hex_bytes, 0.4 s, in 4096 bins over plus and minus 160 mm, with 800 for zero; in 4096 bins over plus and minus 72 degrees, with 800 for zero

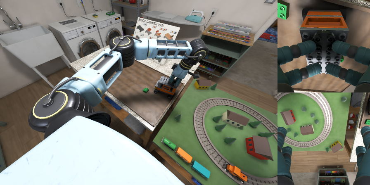R 444 109 194, 0 100 0, -76 0 65, 112, tips 19 -66 131, 19 66 131, -19 66 131, -19 -66 131. L 202 417 394, -18 98 10, -45 0 -89, 20, tips 19 18 109, 19 -18 109, -19 -11 106, -19 11 106. Base. Head 40 53. Camera 1409, 0 80 61, 100 0 0

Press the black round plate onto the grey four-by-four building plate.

7FA8038008008008000008008008008008008008008008008008008007FF74E6AF7DE85B72EB7C80087E80F80077F81580076A80C80088580F800800800800800
